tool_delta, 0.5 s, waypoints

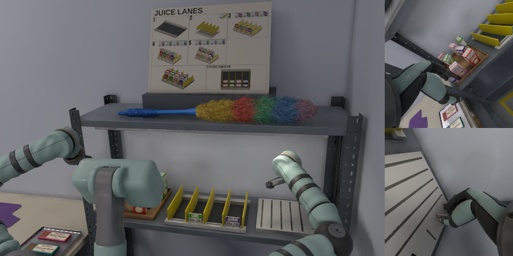R 362 583 1005, 36 93 -11, 27 1 96, 17, tips 13 24 104, 18 54 105, 3 54 105. L -349 460 948, 0 100 0, -24 0 -97, 48, tips 12 -9 104, 17 -70 105, 4 -70 105. Base. Camera 648, -1 29 96, 100 4 0

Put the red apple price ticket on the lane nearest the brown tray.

R449523529498500497500t500500500i500500500 L500500500500500500501t500500500i500500500 B500500500
